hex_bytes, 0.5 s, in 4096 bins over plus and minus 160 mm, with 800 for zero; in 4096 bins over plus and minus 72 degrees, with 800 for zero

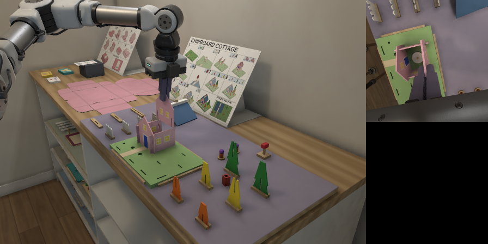R -57 301 844, -9 99 12, 81 0 58, 2. Base. Camera 481, 0 42 91, 100 1 0

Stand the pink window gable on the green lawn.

7ED7F8861800800800FFF800800800
